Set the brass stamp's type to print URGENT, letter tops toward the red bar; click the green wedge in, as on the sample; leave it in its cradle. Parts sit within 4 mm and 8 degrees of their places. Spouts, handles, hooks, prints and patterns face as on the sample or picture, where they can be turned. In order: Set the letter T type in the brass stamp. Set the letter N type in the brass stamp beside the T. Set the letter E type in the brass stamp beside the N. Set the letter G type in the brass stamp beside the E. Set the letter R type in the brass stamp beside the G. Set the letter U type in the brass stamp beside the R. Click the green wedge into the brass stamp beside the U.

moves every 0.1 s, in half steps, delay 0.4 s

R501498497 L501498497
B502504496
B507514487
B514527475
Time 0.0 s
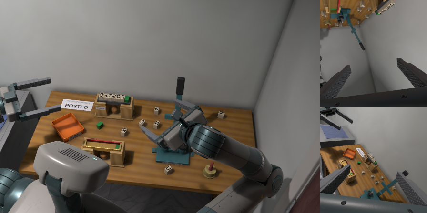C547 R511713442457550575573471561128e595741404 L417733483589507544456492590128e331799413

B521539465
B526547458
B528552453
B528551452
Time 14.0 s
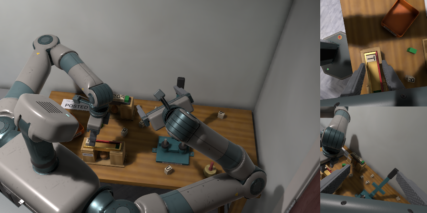C547 R509713460478550584587471541128e580741403 L455788476487599506514496599046e403723532

L637528593500536460500e467552505
L626532602491536465500e457554505
L617538607485536471500
L604544614477534477500
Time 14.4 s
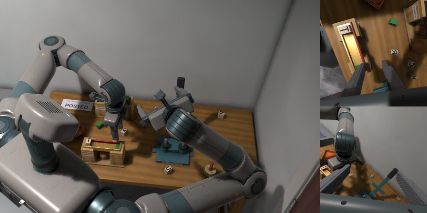C547 R509713460477550584587471541128e580741402 L480790487511599509528488595046e405726531

L590550615474532483500
L572556607475526487500
L556560589479518491500
L537554558488510495500
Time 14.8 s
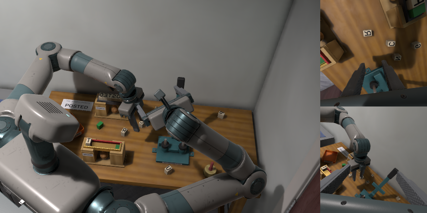C547 R509713460478550584586471541128e580741403 L498796502525597498543491590046e401735532

L523544530
L510528512
L504514502500500497500
hold
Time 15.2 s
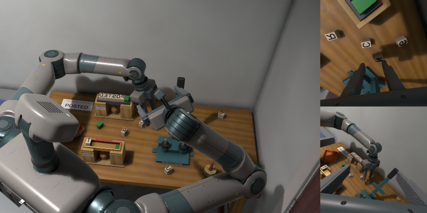C547 R509713461478550584587471541128e580741403 L509806519528594481554500584046e404743530

hold
hold
L502514496500500500496
L505528493
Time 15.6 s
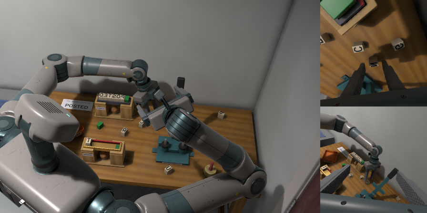C547 R509713460477550584586471541128e580741403 L510809519529594481554500584046e405745530

L508536491501500502496
L509532492
L506520495500500500496
hold
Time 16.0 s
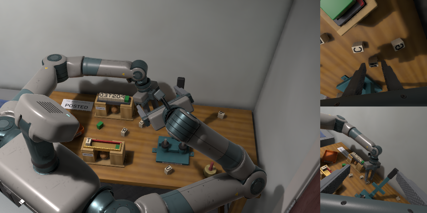C547 R509713460477550584586471541128e580741403 L510811519529594481554500584042e405747530

L499500498500500500496
L499498498
L499498498500500500496
hold
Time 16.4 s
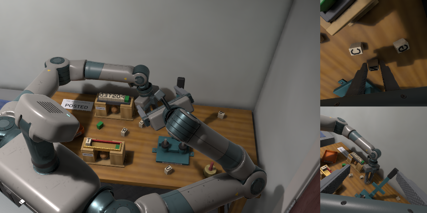C547 R509713460477550584587471541128e580741403 L512815518529594481554500584034e407749529

L499498498500500500496
L499498498500500500493
hold
L499492498
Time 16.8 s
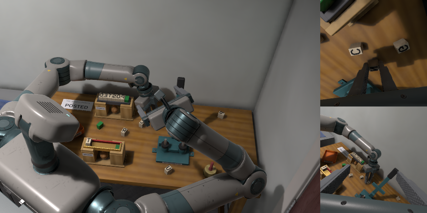C547 R509713460477550584586471541128e580741403 L512815518529594481554500584028e407749529

L497482497
L492460494503504497500
L484436488507512496500
L470418478519528494500
L454410466532548494500
L442412458543566495500
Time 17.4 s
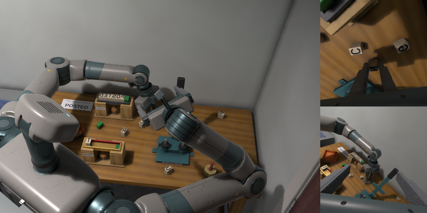C547 R509713460477550584586471541128e580741403 L512814518529594481554500584027e407748529

L434424454547580496500e467432510
L432438453548586501500e474438507
L431448454546590507500
L430456453544594514500
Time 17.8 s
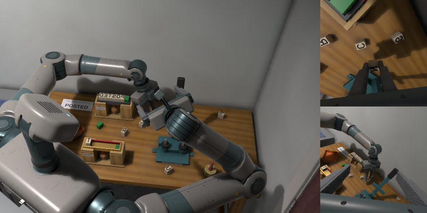C547 R509713460477550584586471541128e580741403 L507801514529595488568488572027e401739531

L430462453541594520500
L431466451534596524500
L431470451529596528500
L430474450523596533500
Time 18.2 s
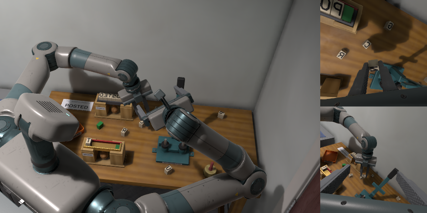C547 R509713460477550584586471541128e580741402 L494790506525597502595475518027e397729532

L430476450517596538500
L428478448511594540500e529454494
L427480447503592543500
L423480445496590544500
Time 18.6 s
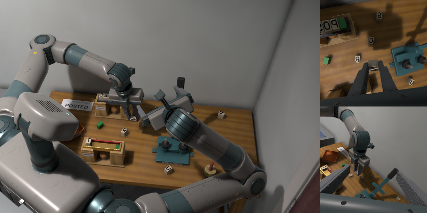C547 R509713460477550584586471541128e580741402 L483785498515598510591490461027e398721532

L420482442488588545500
L416486437483584544500
L414488434477582544500e532478491
L414498434474572541500e529476491
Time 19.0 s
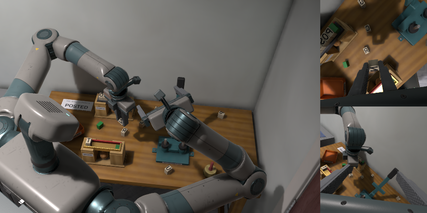C547 R509713460477550584586471541128e580741403 L472782491499599511563509423027e403714531

L418510439476560537500e524488495
L435522450481542527500
L458528467488524516500
L478526484
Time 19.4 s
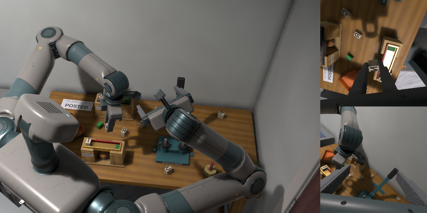C547 R509713460477550584586471541128e580741403 L459780480479597507516510402027e408711529

hold
hold
hold
hold
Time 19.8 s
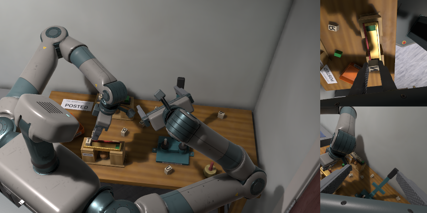C547 R509713460477550584586471541128e580741403 L449783473466594504491501400027e411713529

L500504497
L500510497
L500518497
L500524497
L497526497
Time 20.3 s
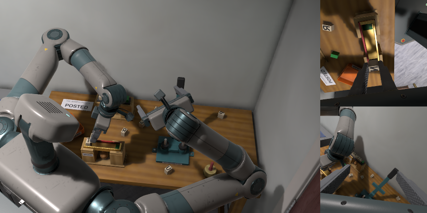C547 R509713460477550584586471541128e580741403 L448785473465594503491500400027e411714529

L496524498
L494522500
L494518500
L496516498
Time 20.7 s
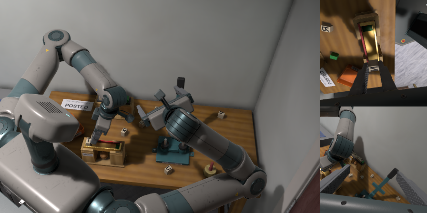C547 R509713460477550584586471541128e580741403 L448788472465594503491500400027e412717529

L496516498
hold
hold
hold
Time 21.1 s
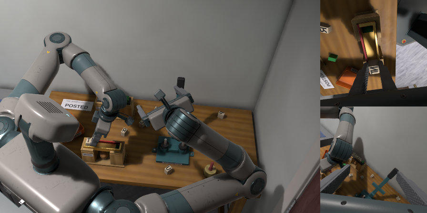C547 R509713460477550584586471541128e580741403 L448792472465594503491500400027e412720530

R506506500500500500460e507512481 L499502498500500500519
R517518504498502501460e514520461 L499500498
R539538508494504502460e523540435 L500488500
R559558513488508505460e522558425 L501472504502498499500
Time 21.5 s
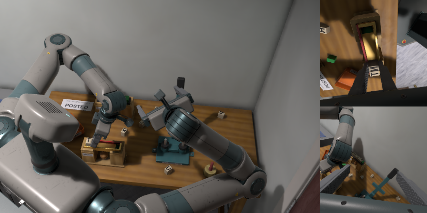C547 R509713460477550584586471541123e580741403 L448793472465594503491500400027e412720530

R582582519482512507461 L506446522505496490500
R598600524478516511500 L511428543511494482500e450442504
R607612526474520512500 L512420572519488467500e410434506
R610614526471524512500 L512420593526480456500e381440506
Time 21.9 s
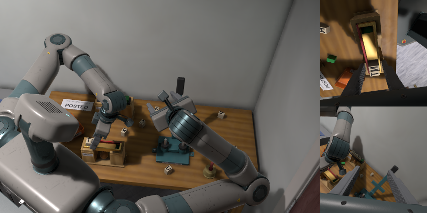C547 R514718462478552583588473540048e583746394 L448792473465594503491500400046e412719530

R610616523468528512500 L502426609528474447500e348462502
R610614523465532512500 L490434620530468443500e327484496
R610614523465536512500 L468446628528464447500e309504488
R610614523465538512500 L447458631525460452500e300518475
